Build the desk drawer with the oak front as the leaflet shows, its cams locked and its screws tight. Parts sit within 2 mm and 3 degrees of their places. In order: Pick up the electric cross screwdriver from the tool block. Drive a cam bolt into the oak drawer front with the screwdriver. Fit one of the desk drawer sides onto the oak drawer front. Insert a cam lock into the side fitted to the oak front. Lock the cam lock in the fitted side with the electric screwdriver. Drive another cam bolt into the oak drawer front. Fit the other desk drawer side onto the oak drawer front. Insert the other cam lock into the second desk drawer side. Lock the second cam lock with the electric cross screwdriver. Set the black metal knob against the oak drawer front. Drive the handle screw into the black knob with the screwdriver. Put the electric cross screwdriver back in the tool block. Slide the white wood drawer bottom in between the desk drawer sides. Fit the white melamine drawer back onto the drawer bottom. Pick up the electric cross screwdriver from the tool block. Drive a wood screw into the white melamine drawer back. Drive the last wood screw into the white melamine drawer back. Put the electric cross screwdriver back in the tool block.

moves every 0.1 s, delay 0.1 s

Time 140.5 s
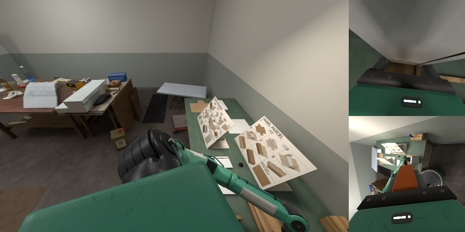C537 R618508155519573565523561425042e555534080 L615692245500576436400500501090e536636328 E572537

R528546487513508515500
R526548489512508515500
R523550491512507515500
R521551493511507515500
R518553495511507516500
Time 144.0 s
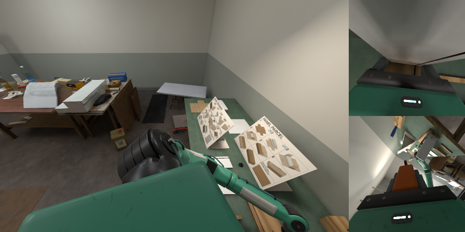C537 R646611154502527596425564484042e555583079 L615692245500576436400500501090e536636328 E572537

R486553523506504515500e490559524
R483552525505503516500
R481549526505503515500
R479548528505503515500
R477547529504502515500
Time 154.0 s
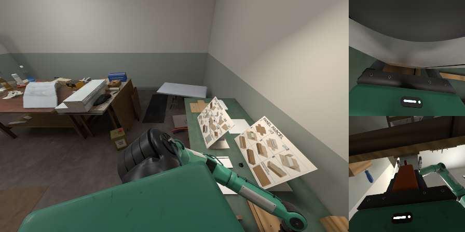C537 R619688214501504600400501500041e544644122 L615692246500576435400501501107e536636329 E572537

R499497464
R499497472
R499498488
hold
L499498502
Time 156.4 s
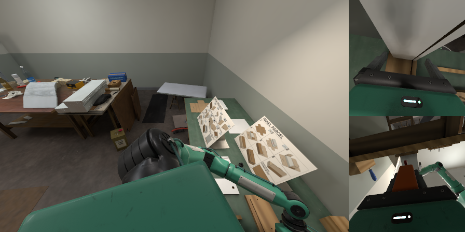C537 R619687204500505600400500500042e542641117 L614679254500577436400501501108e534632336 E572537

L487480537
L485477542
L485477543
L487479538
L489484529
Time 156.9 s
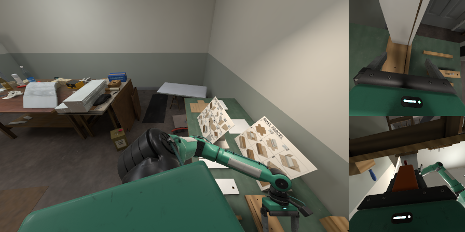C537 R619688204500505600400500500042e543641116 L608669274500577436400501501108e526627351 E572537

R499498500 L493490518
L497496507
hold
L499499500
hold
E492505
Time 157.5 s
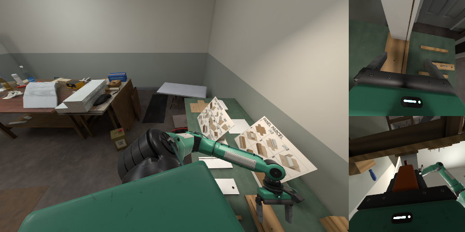C537 R619688204500505600400500500042e542641116 L606666280500576436400501501108e522624356 E572537

E469520
E436540
E403560
E381573
E376576
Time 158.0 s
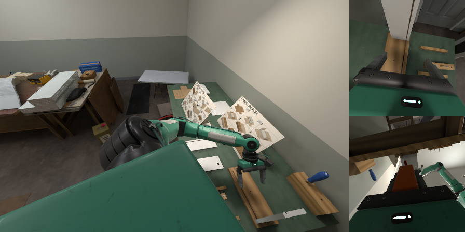C545 R621685232479505598402500479042e566638130 L593663304514576437402500479108e494621360 E560545

E390568
E420550
hold
hold
hold
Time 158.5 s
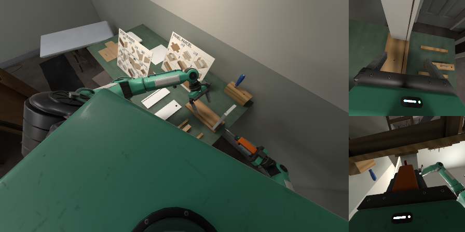C564 R604679299432505574426500432042e607633183 L543657346544576453426500433108e429615345 E530564

hold
hold
hold
hold
R499483500
R499466500
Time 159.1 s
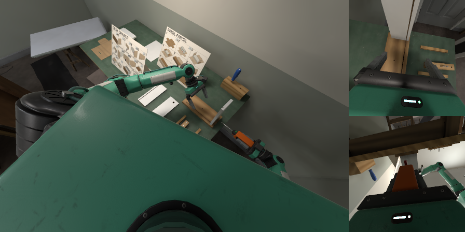C565 R602678301431505572428500431042e608632185 L540657347545576454428500431108e427615343 E528565

R500451499
R499442499e520478481
R500437500e523475482
R500437500e521475485
R499437500e520475488
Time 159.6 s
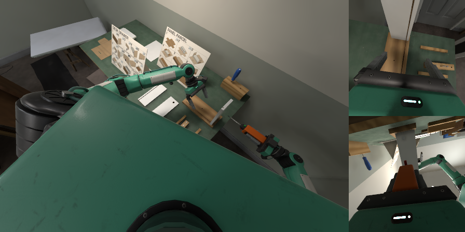C565 R603650301431505572428500431042e617622176 L540657347545576454428500431108e427615343 E528565

R496437499
R484443500
R469451501
R453469501
R443487501500500499500
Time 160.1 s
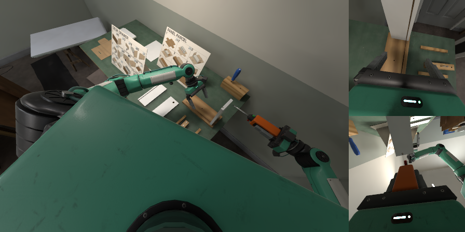C565 R593621302431505572428500431042e626609170 L540657348545576454428500431108e427615343 E528565

R438497504500499492500
R440502506500498484500
R454503506500498480500
R469502504499497480500
R476502502499496481500
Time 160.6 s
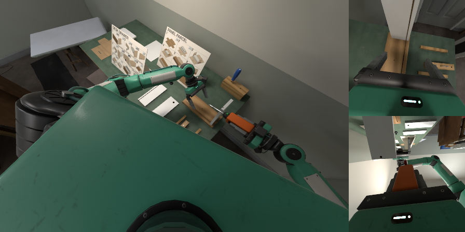C565 R565621304432521570431515429042e634605177 L540657348545576454428500431108e427615343 E528565

R476503503499495481500
R469504504499492476500e493525535
R464504506498490470500
R464503508497489467500
R465502508496486466500
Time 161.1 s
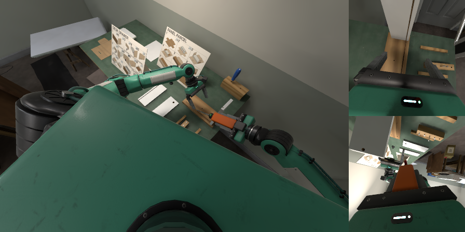C565 R549623307440553560455540420042e636609196 L540657348545577454428501431108e427615344 E528565

R465503506495482467500
R465503505493480468500
R465502504491479470500
R465501504490477472500e467481595
R462501504488475473500e463469593
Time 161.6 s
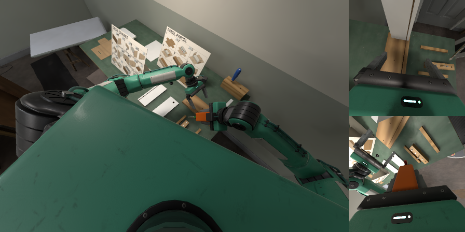C565 R530626310466587535511540409042e625615244 L540657347545576454428500431108e427615343 E528565

R460501504487475475500e455463587
R457504505486475478500e451456578
R456510505485476481500e450449568
R470518503489484488500e466459543
R489524500495493495500e487484515
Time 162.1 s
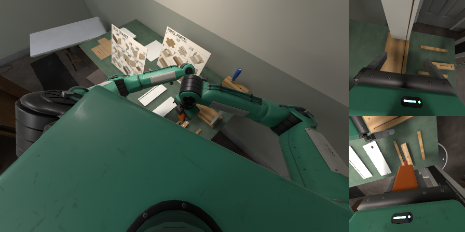C565 R508630313498600502561503421042e600593288 L540657347545576453428501431108e427615342 E528565

R500518498e500501500
hold
hold
hold
hold
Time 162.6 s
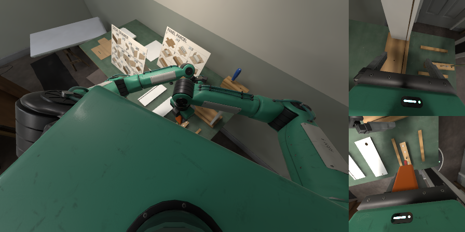C565 R507636313500600500564500423042e596590292 L540657347545576454428501431108e427615343 E528565

hold
R502499498
R503499497
hold
hold
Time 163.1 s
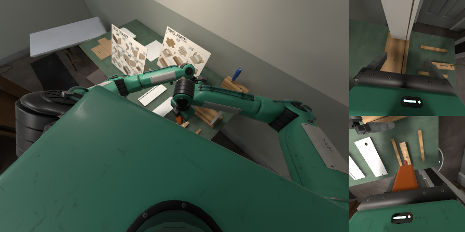C565 R507637313500600500564500423042e597590292 L540657347545576453428501431108e427615343 E528565

hold
R502502501
R504505503
R504506502
R502505500
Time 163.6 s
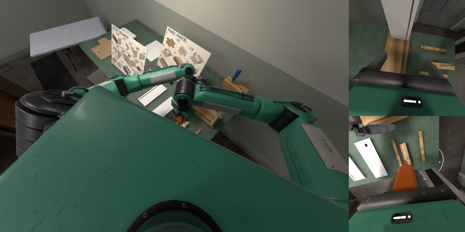C565 R508639314500600500563500423042e598590291 L540657347545576453428501431108e427615343 E528565

hold
hold
hold
R500499499
R500500499
R500501498
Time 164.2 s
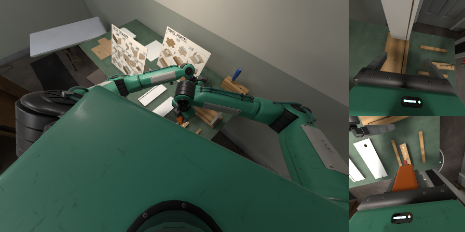C565 R509640314500600500563500423042e598591291 L540657347545576453428501431108e427615343 E528565

R501501498
hold
R501500499
R500501499
R500501499
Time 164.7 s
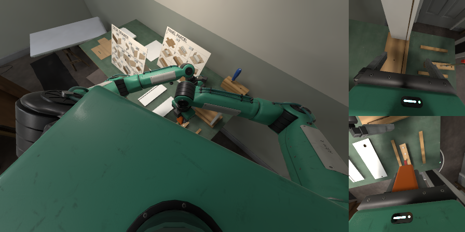C565 R509641314500600500564500423042e598592290 L540657347545576453428501431108e427615343 E528565

hold
hold
R500493498
R500485498501501501500
R500477499
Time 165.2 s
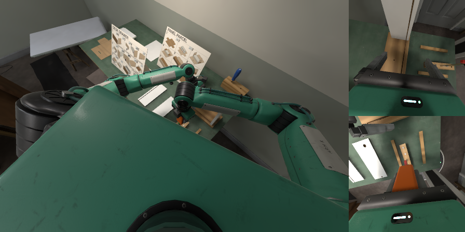C565 R509641314500600500563500423042e598592291 L540657347545576453428501431108e427615343 E528565

R501475499500500500500
R500483498
R500493498
hold
hold
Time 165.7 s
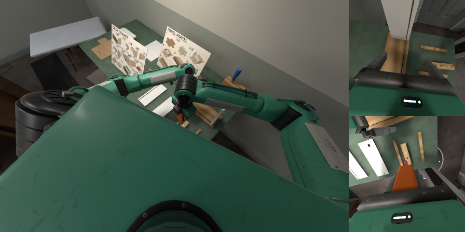C565 R509633314500600500563500422042e598588292 L540657347545576453428501431108e427615343 E528565

R501506499
R501513499
R501516498
R501515498
R501512498
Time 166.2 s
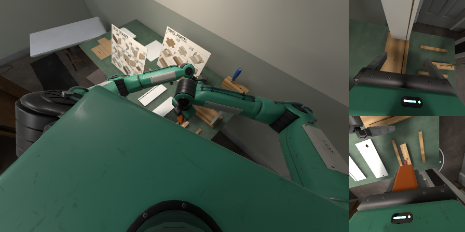C565 R509639314500600500563500422042e598591291 L540657347545576453428501431108e427615343 E528565

R501507499
R501502499
hold
hold
R500499498
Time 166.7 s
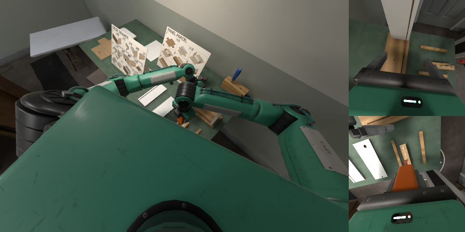C565 R509642314500600500563500422042e598593290 L540657347545576453428501431108e427615343 E528565

R500500498
R500501498
hold
hold
R501501499
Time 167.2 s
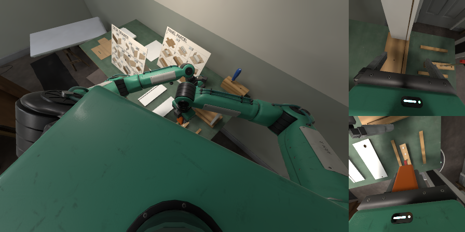C565 R509642314500600500563500422042e598593290 L540657347545576454428501431108e427615343 E528565

hold
hold
hold
hold
hold
